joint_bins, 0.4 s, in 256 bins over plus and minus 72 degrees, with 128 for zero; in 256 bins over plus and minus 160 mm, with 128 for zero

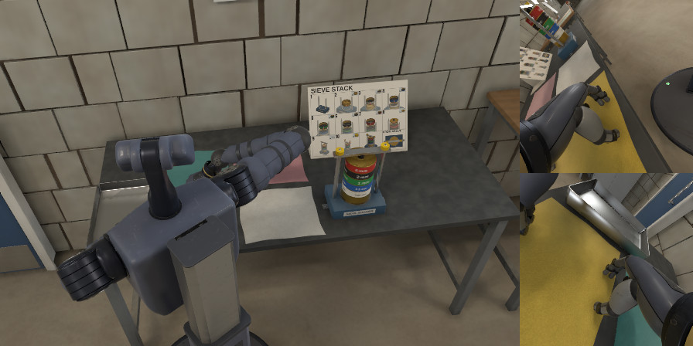R joints 56 76 -88 111 90 -29 -31, 429 -277 16, 1 2 -100, 56 83 2, 59, tips 14 10 125, 24 84 125, 6 85 125, -10 40 66, -21 39 60. L joints 43 3 -79 98 67 -71 -40, 262 -165 15, -1 -1 -100, 56 83 -1, 60, tips 15 -9 124, 24 -84 126, 6 -84 125, -10 -40 66, -22 -39 60. Torso joints 662. Base. Camera -699 284 1324, 57 -44 -69, -63 -77 -3

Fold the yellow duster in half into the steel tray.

128 128 128 128 128 128 128 104 128 136 128 128 118 128 128 118 128 128 128 128 128 128 128 128 128 128 128 128 128 128 100 128 118 128 128 137 128 128 138 128 128 128 128 128 128 128 128 128 128 128
